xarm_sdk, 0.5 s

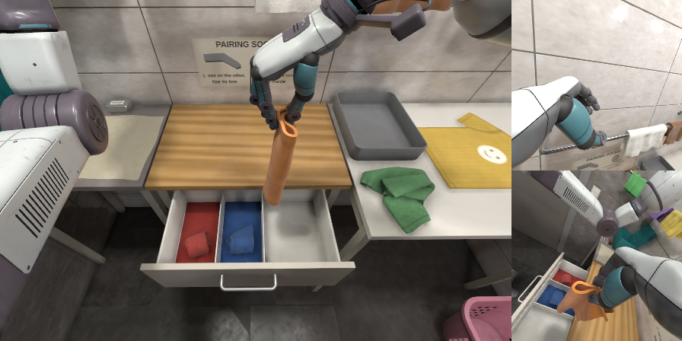R 541 -42 1132, 0 -1 -100, 8 100 -1, 3, tips 24 42 155, 30 65 155, 6 64 154. L 845 183 1445, 23 -71 -67, -95 0 -32, 52, tips 21 -22 153, 30 -94 155, 6 -95 154. Base. Head 0 52. Camera 205 0 1404, 62 0 -79, 0 -100 0
right.set_servo_cartesian([541.0, -42.2, 1132.0, -179.5, 0.0, 175.3])
right.set_gripper_position(18)
right.move_thumb(24.2, 41.5, 154.7)
right.move_index(29.7, 65.3, 155.4)
right.move_middle(6.1, 63.7, 154.2)
left.set_servo_cartesian([844.6, 182.9, 1445.0, -154.6, -42.2, -107.4])
left.set_gripper_position(371)
left.move_thumb(20.7, -22.1, 153.2)
left.move_index(30.0, -94.2, 154.7)
left.move_middle(5.7, -94.5, 154.4)
base.move(0.0, 0.0, 0.0)
head.move(0.0, 51.9)

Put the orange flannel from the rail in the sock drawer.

right.set_servo_cartesian([513.2, -54.1, 1069.6, -179.6, -0.3, 180.1])
right.set_gripper_position(0)
right.move_thumb(22.6, 56.5, 150.2)
right.move_index(29.1, 56.0, 152.8)
right.move_middle(5.7, 61.1, 153.5)
left.set_servo_cartesian([844.7, 182.8, 1444.7, -154.6, -42.2, -107.4])
left.set_gripper_position(372)
left.move_thumb(20.9, -21.8, 153.2)
left.move_index(30.0, -94.3, 154.7)
left.move_middle(5.7, -94.6, 154.4)
base.move(-0.1, 0.0, 0.0)
